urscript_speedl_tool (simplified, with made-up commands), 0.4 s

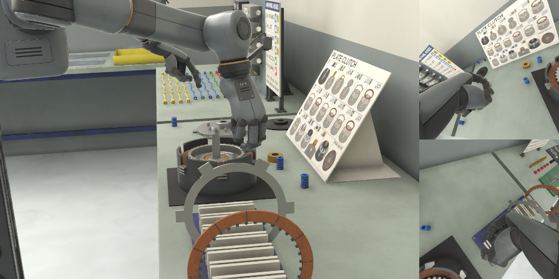R 61 317 1042, -13 87 47, 36 48 -80, 20, tips 17 29 123, 25 65 125, 6 66 124, -13 41 65. L -103 290 1463, 0 100 0, -86 0 -52, 0, tips 35 -78 95, 30 -110 121, 6 -40 65, -13 -38 59. Base. Camera 493, -1 29 96, 100 4 0

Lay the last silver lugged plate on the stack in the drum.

right: speedl(in_tool([-0.078, 0.126, -0.153, -0.55, 0.12, 0.31]), a=5)
right: rq_move(201)
right: set_thumb([0.000, 0.000, 0.000])
right: set_index([0.000, 0.000, 0.000])
right: set_middle([0.000, 0.000, 0.000])
right: set_ring([0.001, -0.001, 0.003])
left: speedl(in_tool([0.000, 0.000, 0.000, 0.00, 0.00, 0.00]), a=5)
left: rq_move(255)
left: set_thumb([0.000, 0.000, 0.000])
left: set_index([0.000, 0.000, 0.000])
left: set_middle([0.000, 0.000, 0.000])
left: set_ring([0.000, 0.000, 0.000])
set_base([0.000, 0.000, 0.003])
